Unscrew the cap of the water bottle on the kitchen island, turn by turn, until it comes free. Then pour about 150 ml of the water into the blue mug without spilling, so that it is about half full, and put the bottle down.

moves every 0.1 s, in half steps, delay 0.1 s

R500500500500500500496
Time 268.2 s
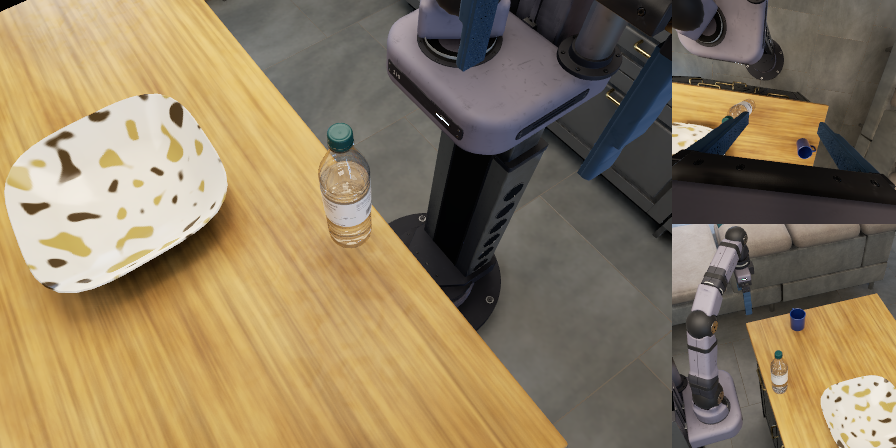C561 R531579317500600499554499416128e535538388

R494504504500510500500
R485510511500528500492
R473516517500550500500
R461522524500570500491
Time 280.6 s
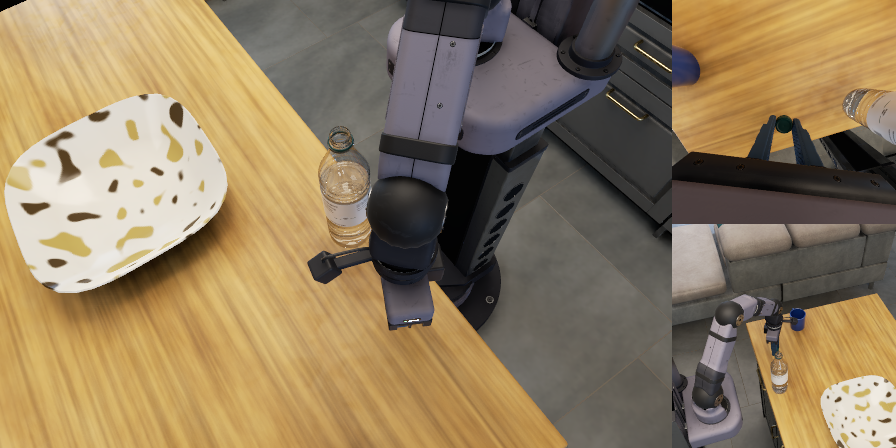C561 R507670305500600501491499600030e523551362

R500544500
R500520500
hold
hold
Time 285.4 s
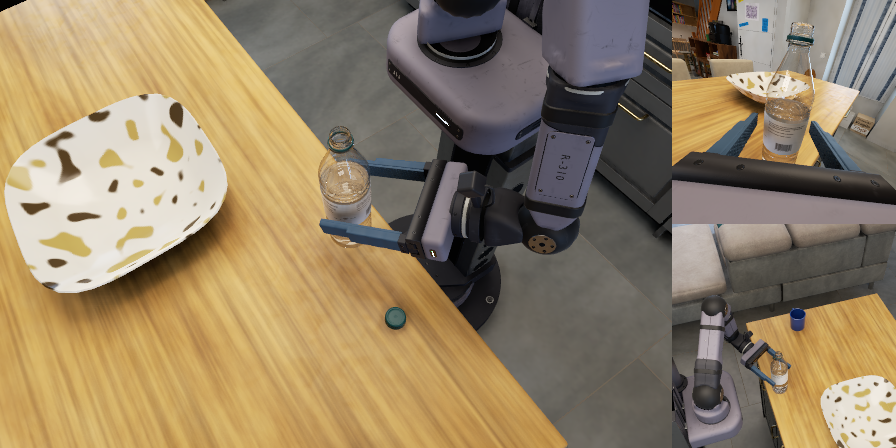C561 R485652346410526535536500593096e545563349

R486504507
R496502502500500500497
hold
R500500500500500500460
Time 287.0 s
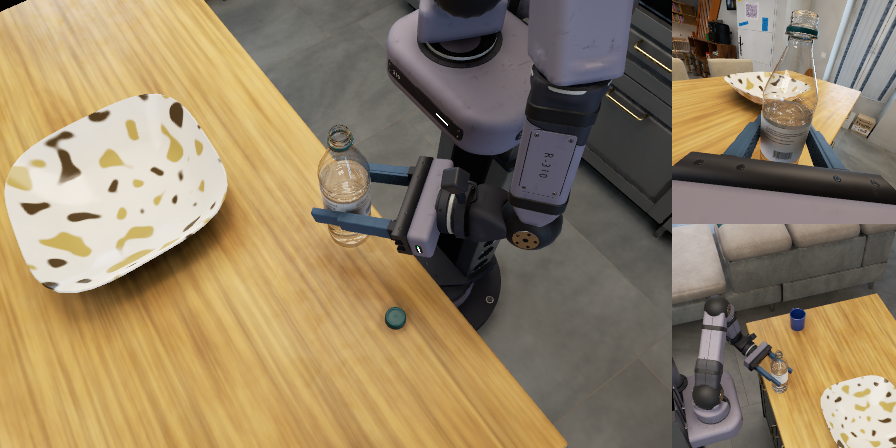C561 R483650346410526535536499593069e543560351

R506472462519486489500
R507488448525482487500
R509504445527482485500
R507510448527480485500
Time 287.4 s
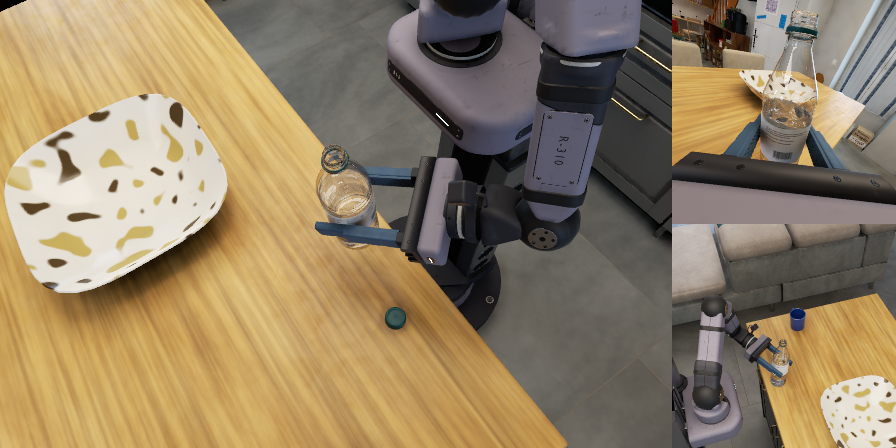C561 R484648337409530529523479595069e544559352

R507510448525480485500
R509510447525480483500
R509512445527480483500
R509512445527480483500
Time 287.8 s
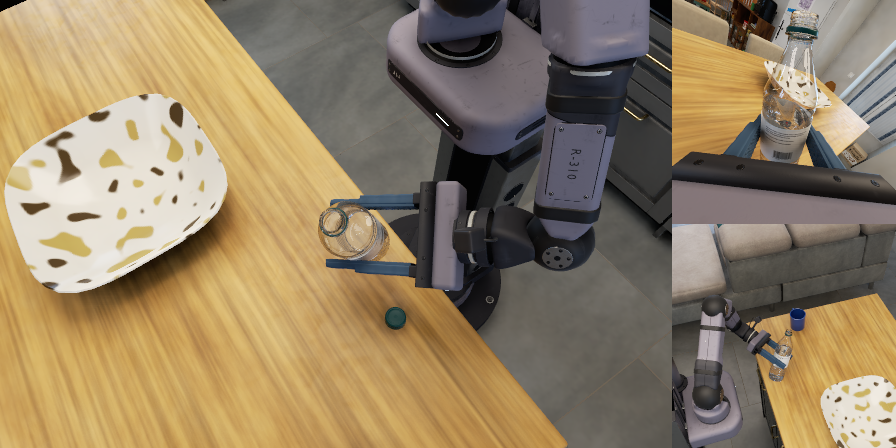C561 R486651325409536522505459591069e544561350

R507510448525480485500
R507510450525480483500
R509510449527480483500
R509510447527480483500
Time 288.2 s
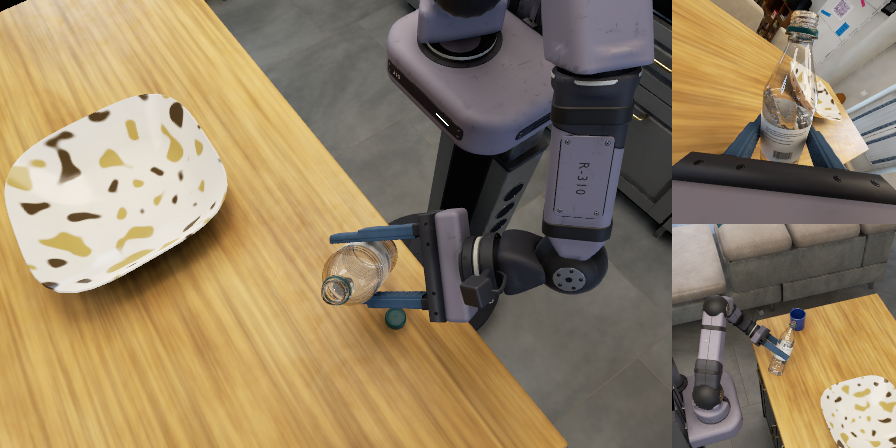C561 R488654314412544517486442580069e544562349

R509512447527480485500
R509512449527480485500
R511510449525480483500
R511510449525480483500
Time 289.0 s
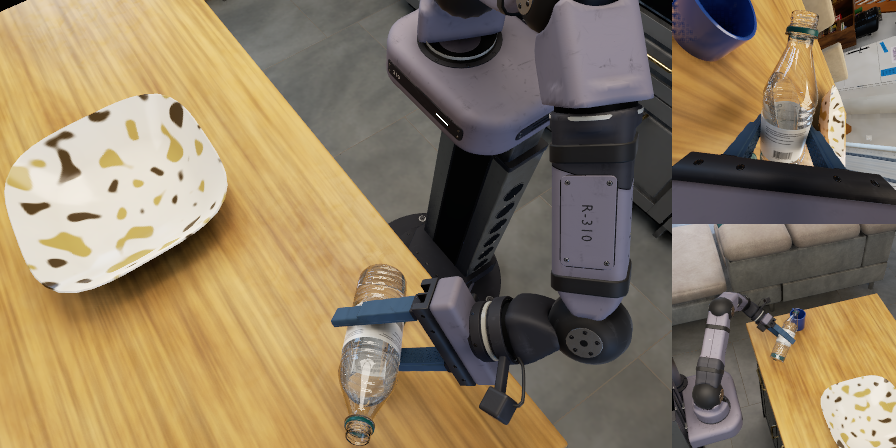C561 R492660291420559513451424543069e543571343

R507504476514490491500
R503500490508494496500
R502496498
hold
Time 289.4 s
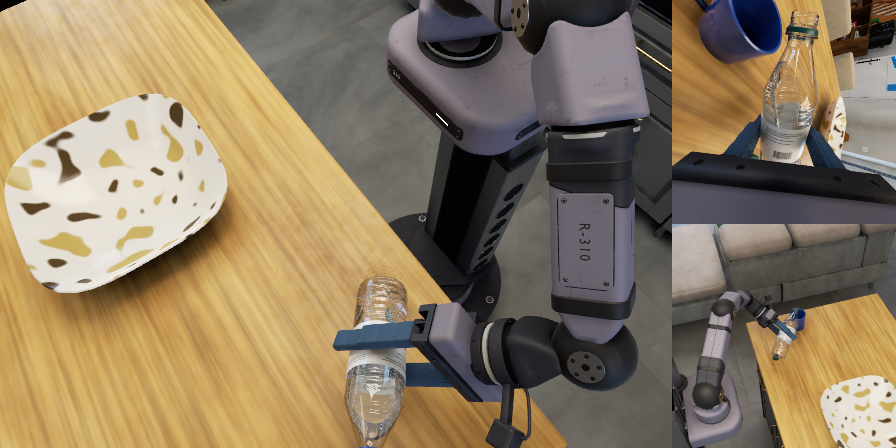C561 R492661288422561513446423535069e542573341

hold
hold
hold
hold
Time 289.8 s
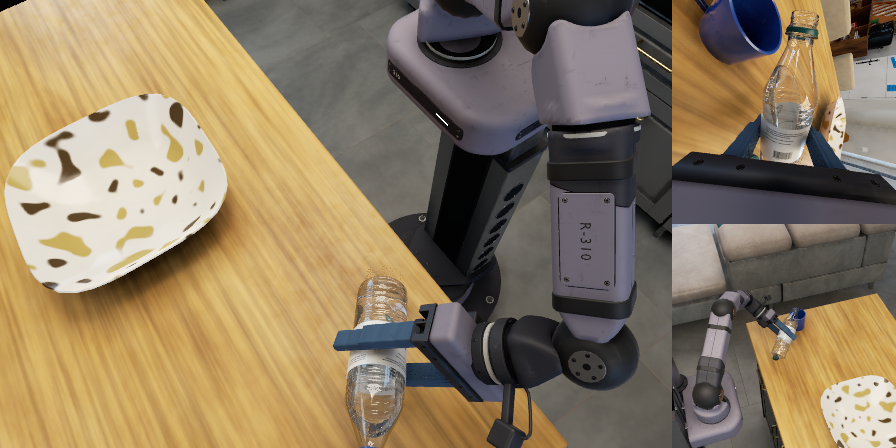C561 R493661288422561513446423536069e542573341

hold
hold
R500502506508500498500
R500504508516500497500
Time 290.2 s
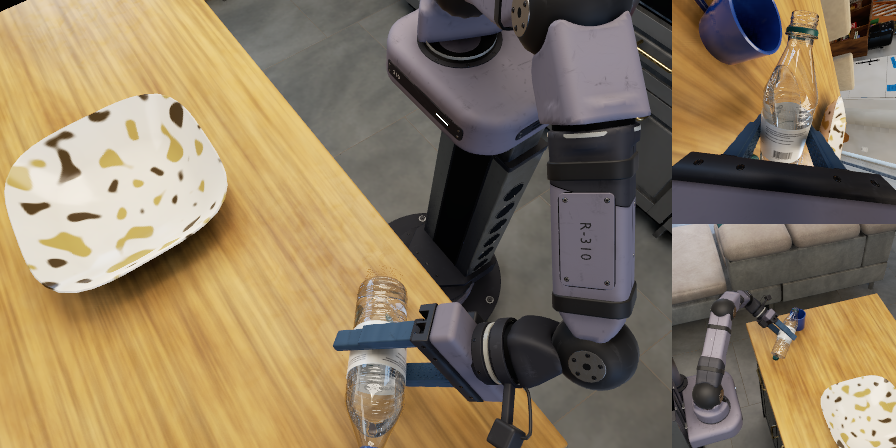C561 R493661288422561514446423534069e542573341

R503494510522500497500
R503480510524500497500
R503472510524500497500
R500474508522500497500
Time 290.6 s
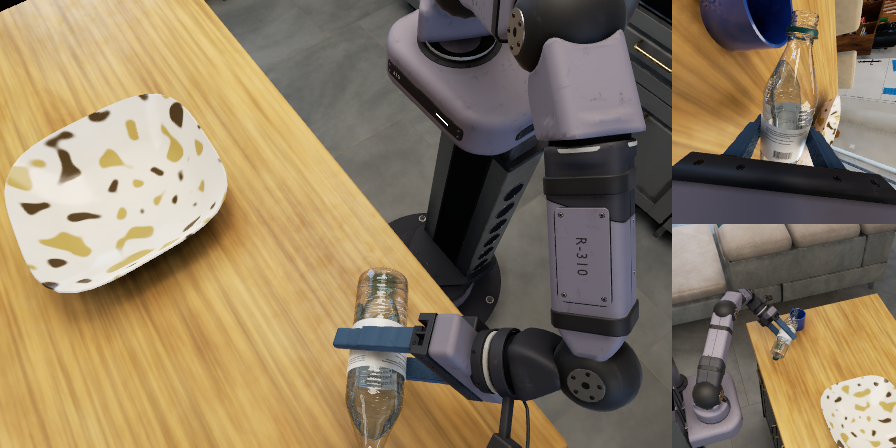C561 R493658290423559524444420521069e542577339

R500482504516500497500
R500486502510500499500
R502490502506500500500
R502492502504500500500
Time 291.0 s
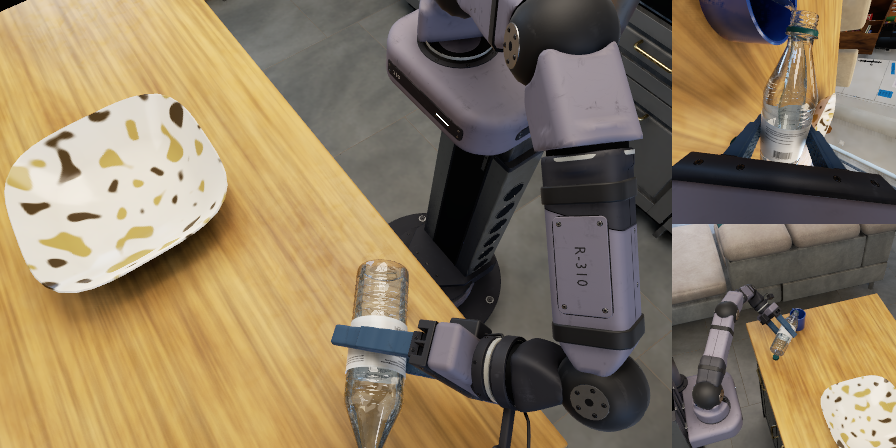C561 R493656291424558529443419513069e542579338

R500494502
R500494500
R502494500502500500500
R502494502
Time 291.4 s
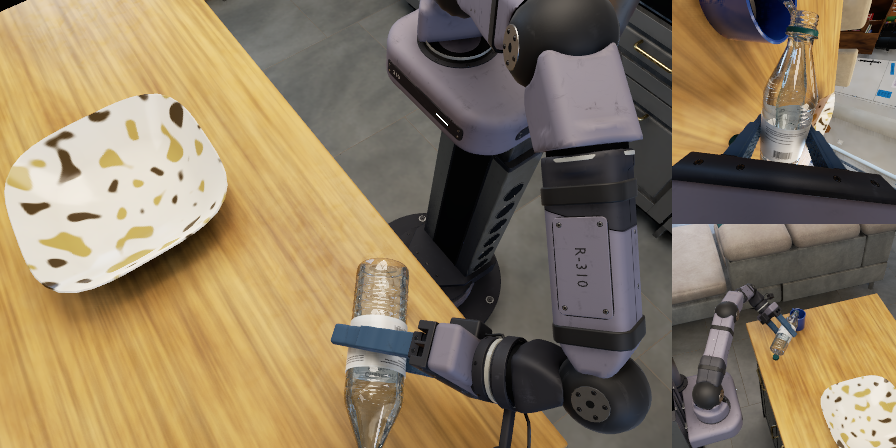C561 R493655291424558530443419512069e542580338

hold
hold
R500494500502500500500
hold
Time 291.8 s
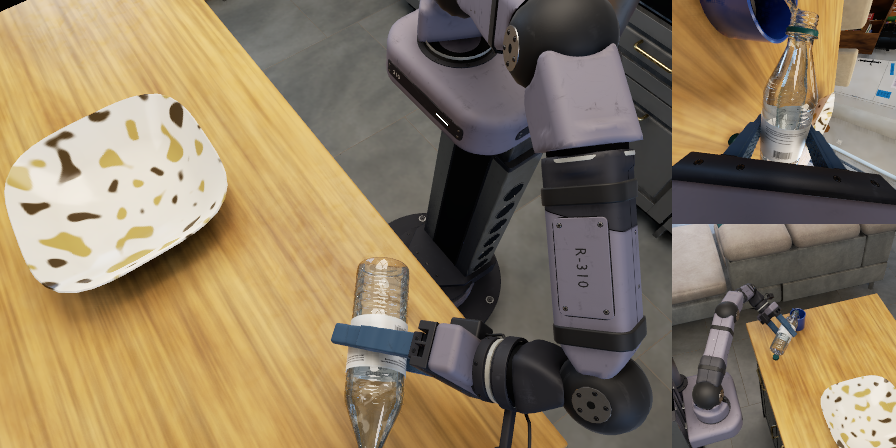C561 R493655291424557530443419511069e542580338

R502494500502500500500
hold
R502496502
R500496502502500500500
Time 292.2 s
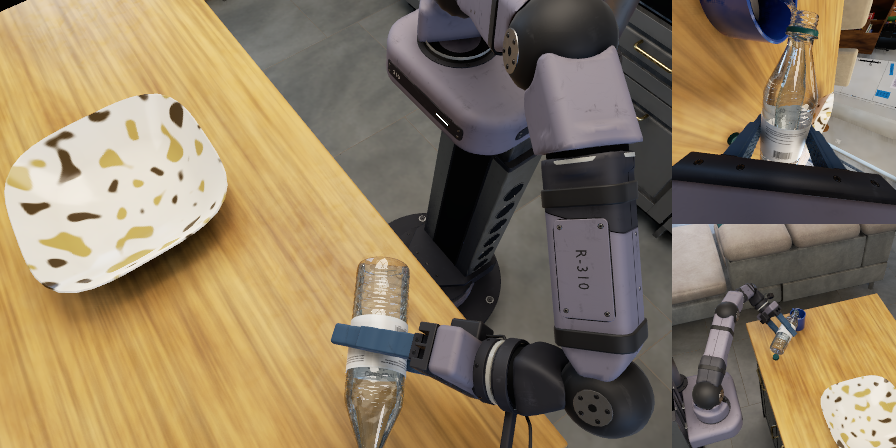C561 R493654291424557531443419511069e542580338

R500494500
R502494500502500500500
hold
R502496502
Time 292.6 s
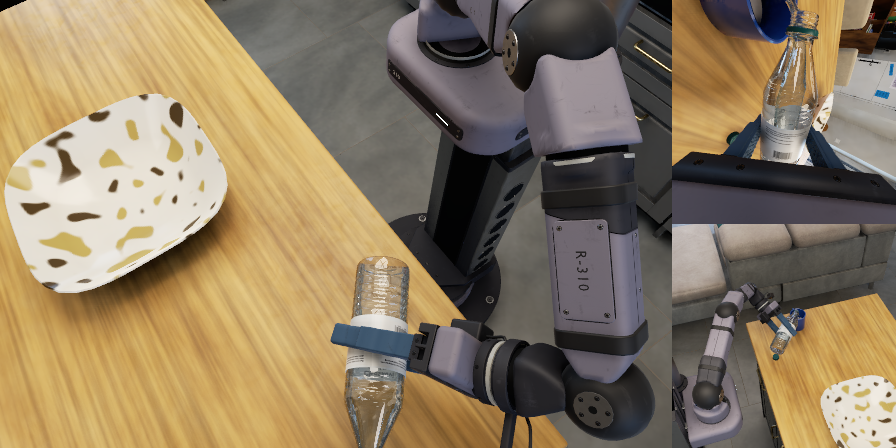C561 R493654291424557532443418510069e542581337

R500496502502500500500
R500494500
hold
R502496502
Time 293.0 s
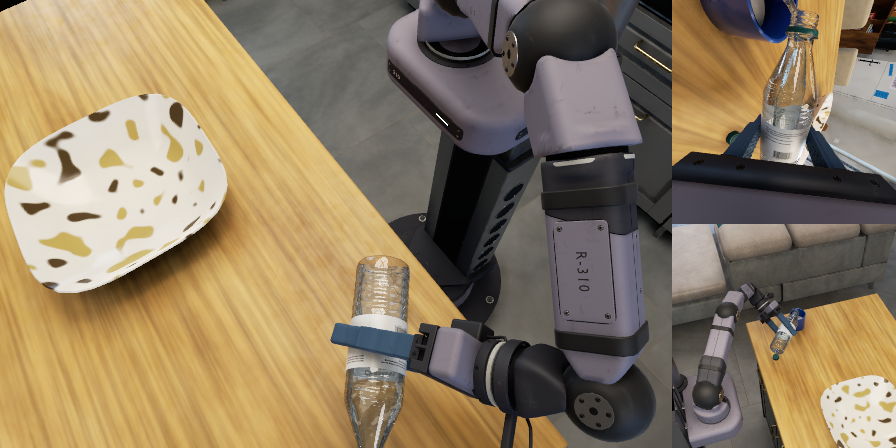C561 R493654291424557532443418509069e542581337

hold
hold
R500496500502500500500
hold
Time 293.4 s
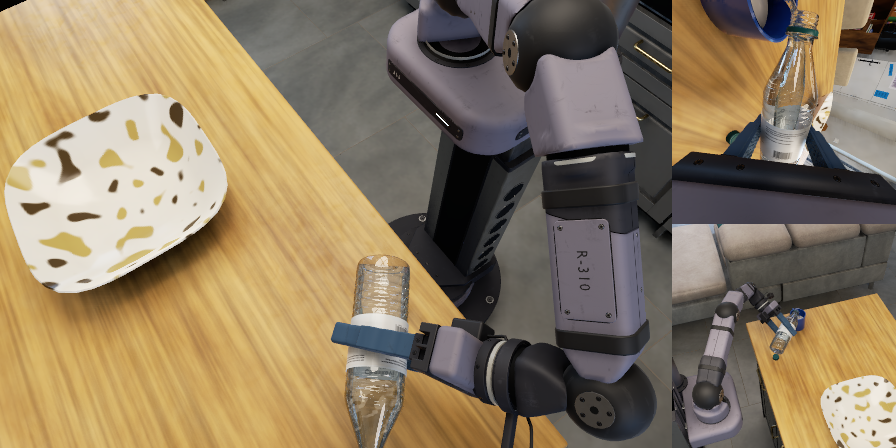C561 R493653291424557532443418508069e542581337

hold
hold
hold
hold
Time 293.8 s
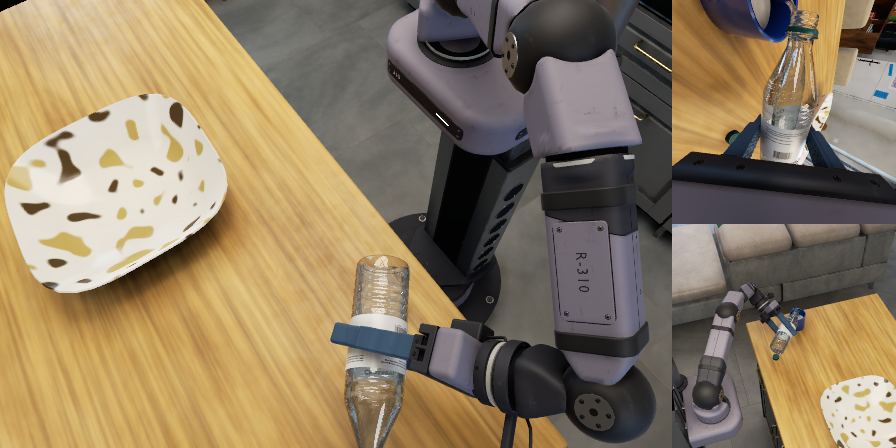C561 R493653291424556533443418508069e541581337

hold
R502510498488500501500
R502524494474500503500
R502522492468500504500
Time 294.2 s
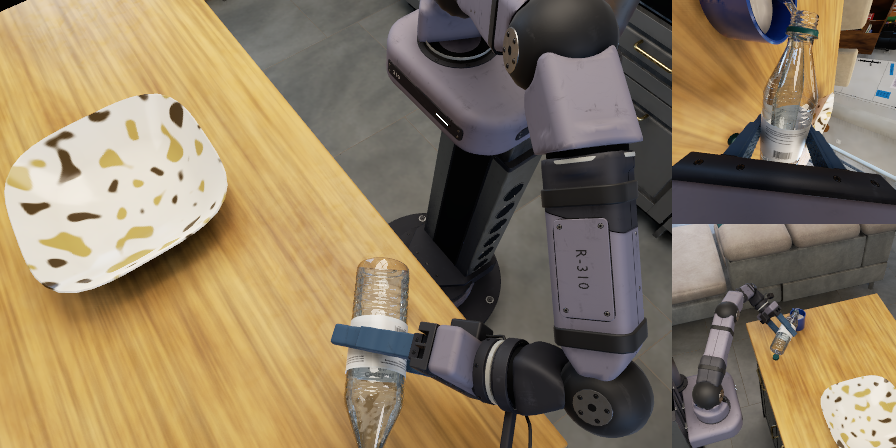C561 R493656290423558527444419516069e542578338

R501516490466500504500
R500508492464502506500
R498502500466504508500
R495494516468508510500
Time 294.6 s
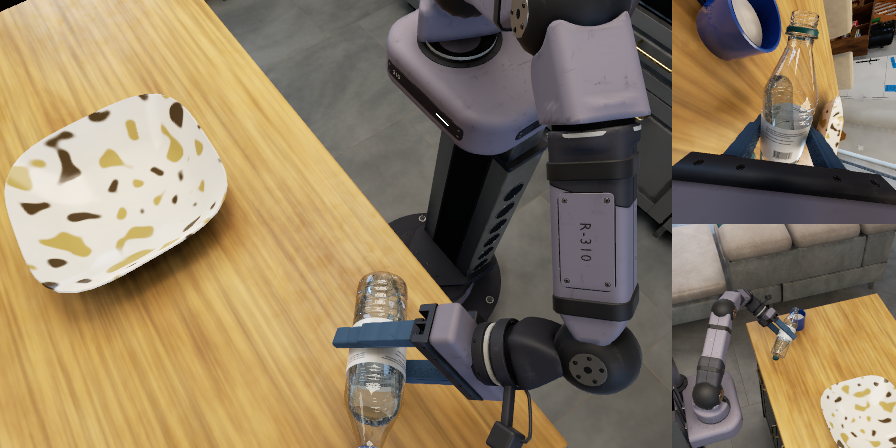C561 R492659289421560512448424538069e542572342

R494488534471514514500
R492484546473518515500
R493484552475520515500
R491484555475522515500
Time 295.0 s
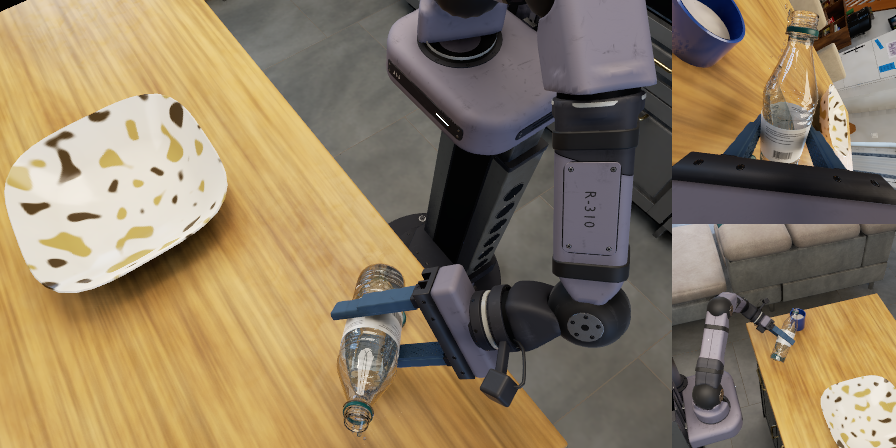C561 R491657298416554509461430560069e543566346

R491484555475522515500
R493484554477520515500
R493484554477520517500
R493486556475522517500
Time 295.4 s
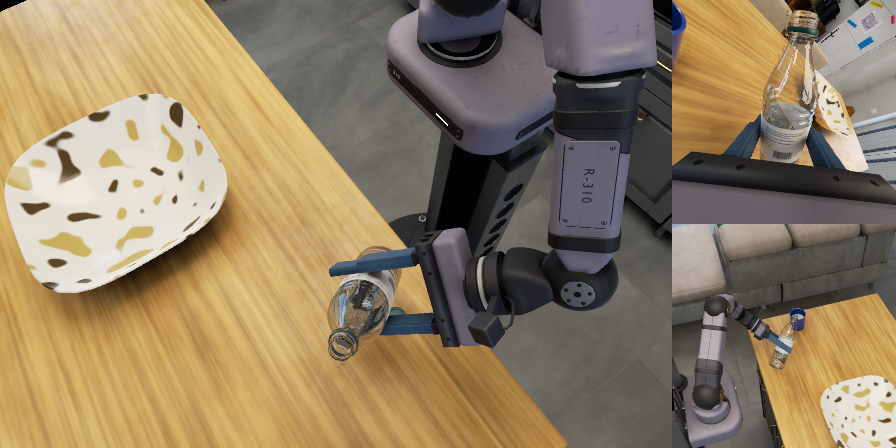C561 R488654309412546512480440578069e544562349

R493486556475522515500
R493484554475520515500
R493484554475520515500
R493486556475522515500
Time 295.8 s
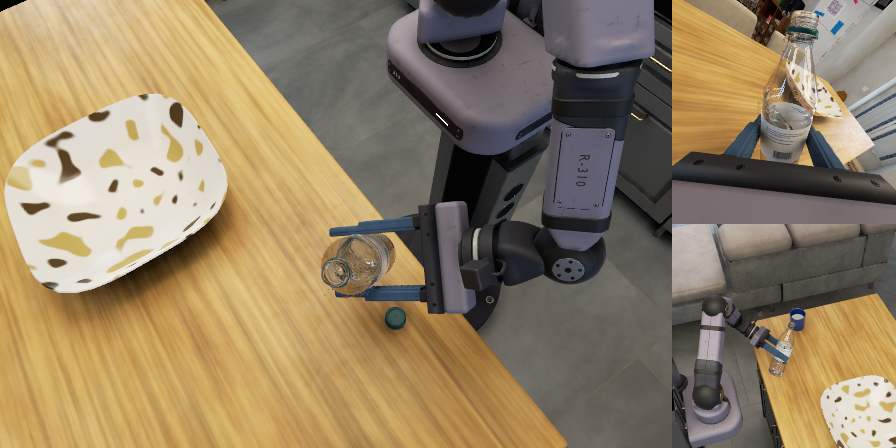C561 R486651321409538518499456590069e545560351

R493484556475522515500
R493486556475520515500
R493486556475520517500
R493486556475522517500
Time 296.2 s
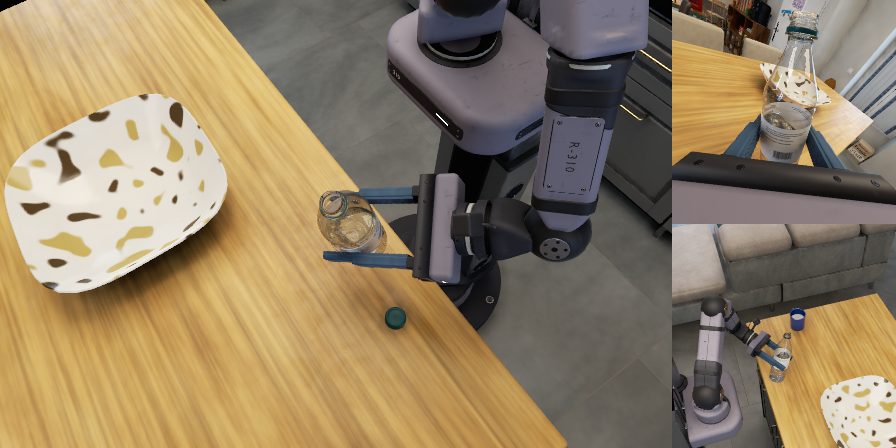C561 R485649333408532525518476596069e544559352

R495488554475522515500
R495494556477520515500
R495504552477518513500
R496520534484512509500
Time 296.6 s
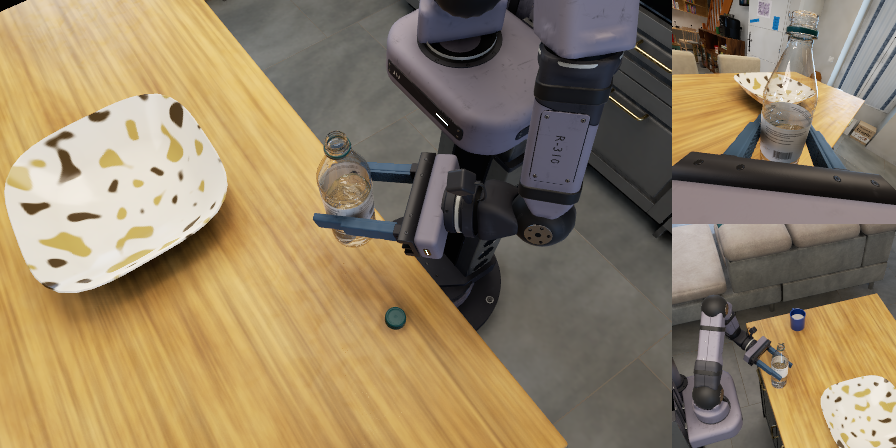C561 R483648345409527533533497594069e543559352

R499530512494506504500
R502528502
R502518500
hold
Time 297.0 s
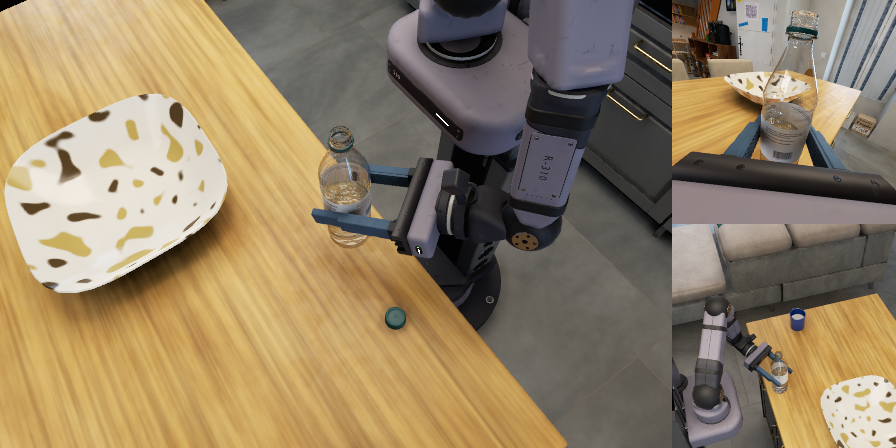C561 R483653347410525535536500593069e544563348

R500506502
hold
hold
R500498500500500500500
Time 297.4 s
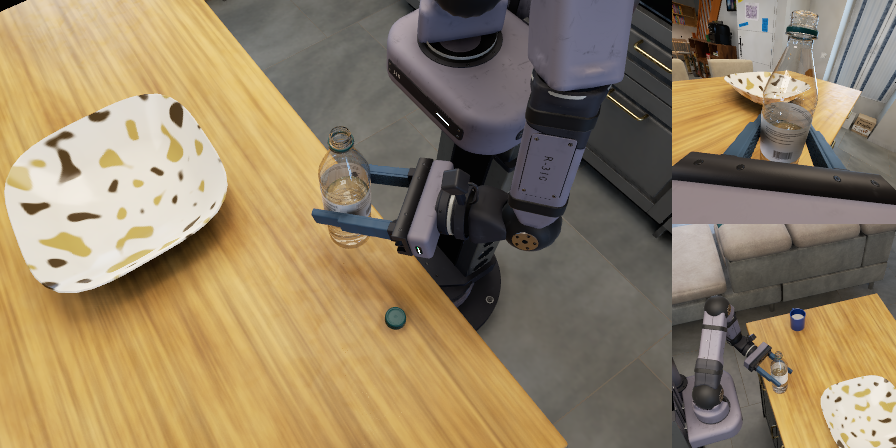C561 R483653347410525535536500593069e544563348

hold
hold
hold
R500500500500500500537
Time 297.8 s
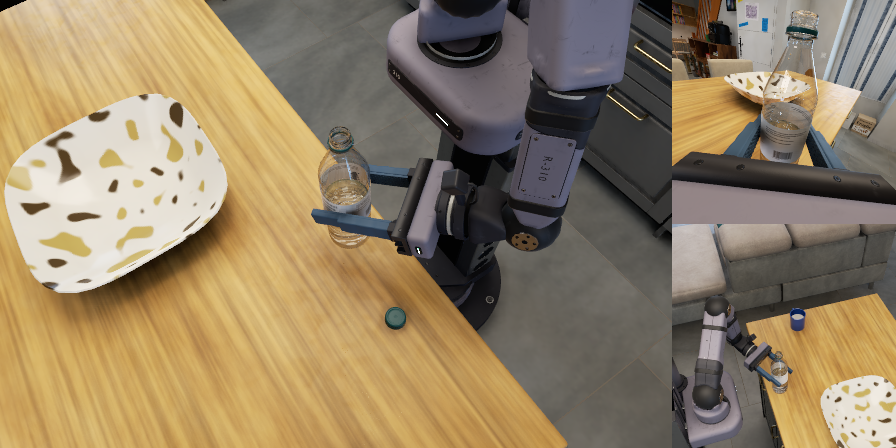C561 R483653347410525535536500593069e544563348

hold
hold
hold
R502500500
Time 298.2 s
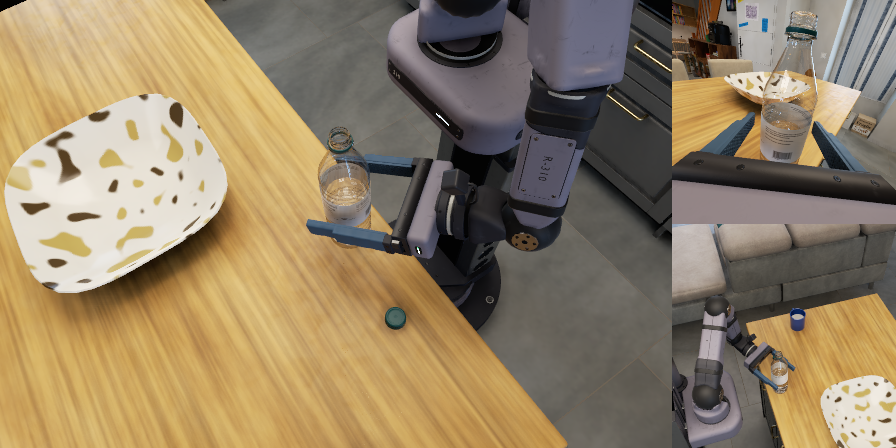C561 R483653347410525535536500593106e544563348

R516500495
R533498488
R557488479
R573478472500500498500
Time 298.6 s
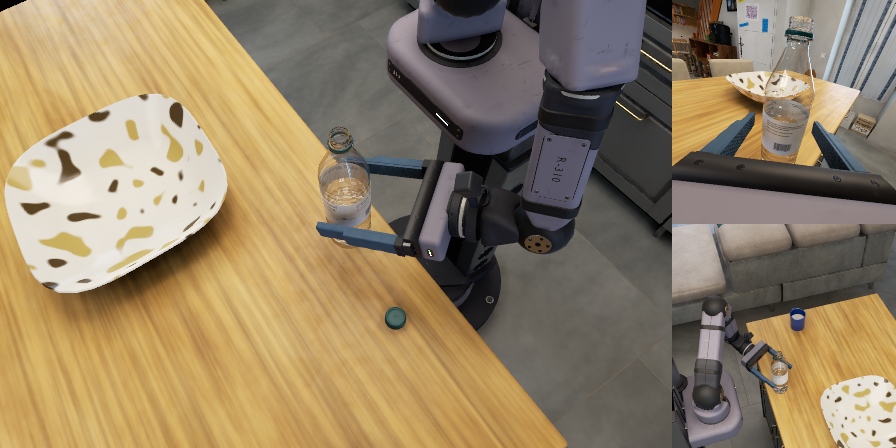C561 R490652344410525535536500593106e548563349

R578462470
R575452472
R557456477
R537466484
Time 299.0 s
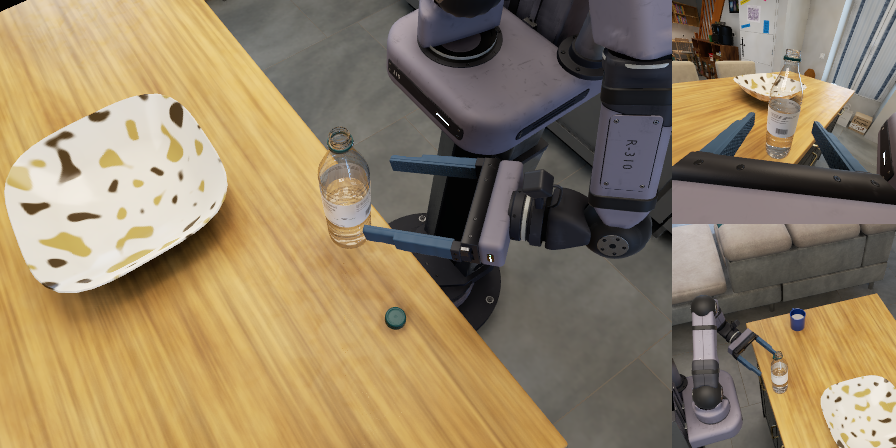C561 R505643338410526534536500593106e555560353

R518480493
hold
hold
hold
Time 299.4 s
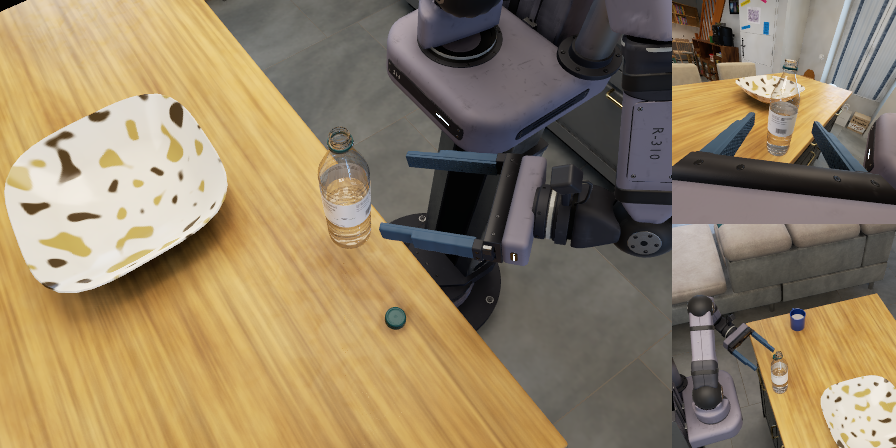C561 R508641338410526535536500593106e556559354

hold
hold
R500502498
hold
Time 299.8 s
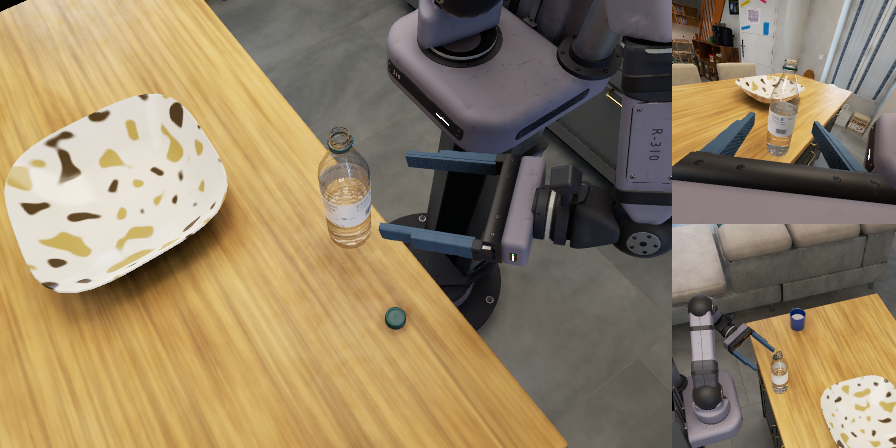C561 R508641337410526535536500593106e556560354

hold
hold
hold
hold
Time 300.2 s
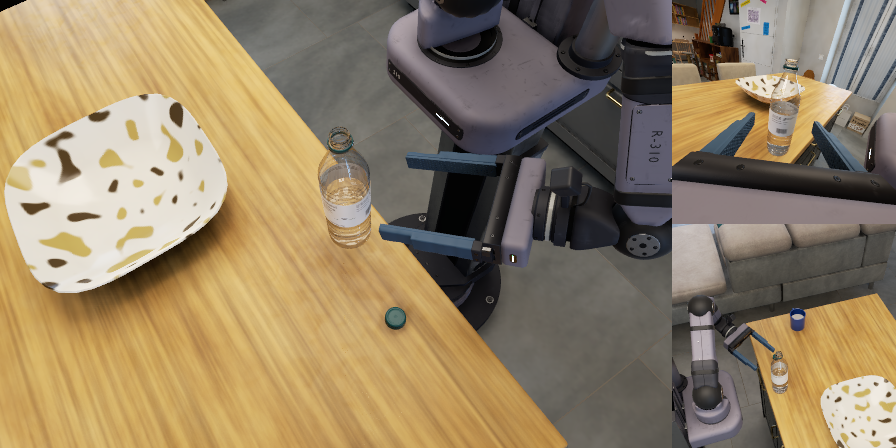C561 R507641337410526535536500593106e556560354

hold
hold
hold
hold
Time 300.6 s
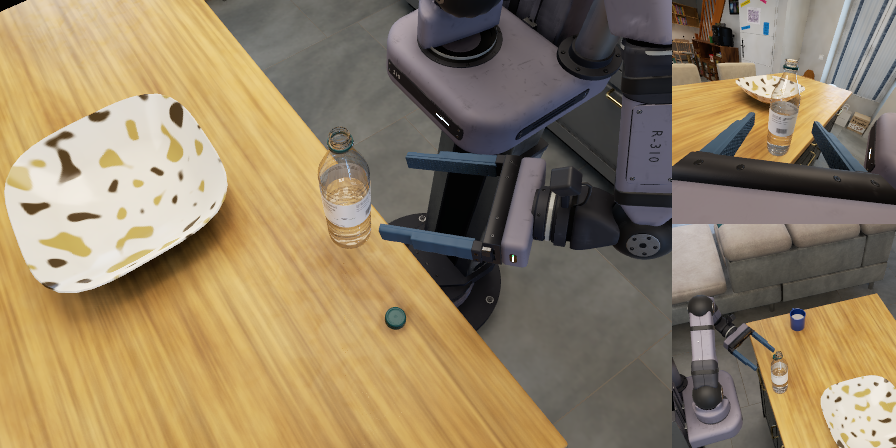C561 R508641337410526535536500593106e556560354

hold
hold
hold
hold
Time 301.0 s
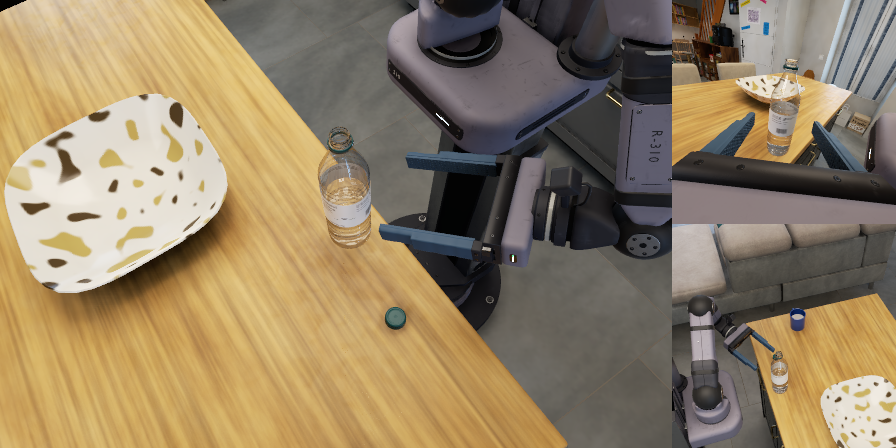C561 R508641337410526535536500593106e556560354

hold
hold
hold
hold
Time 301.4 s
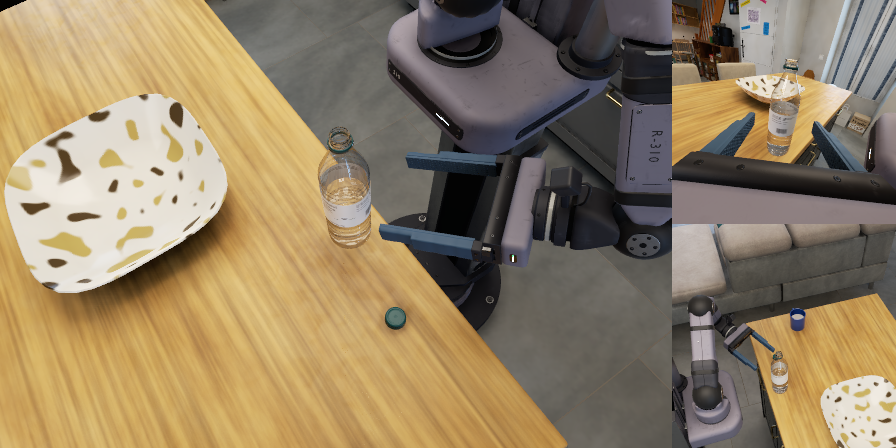C561 R508641337410526535536500593106e556560354

done
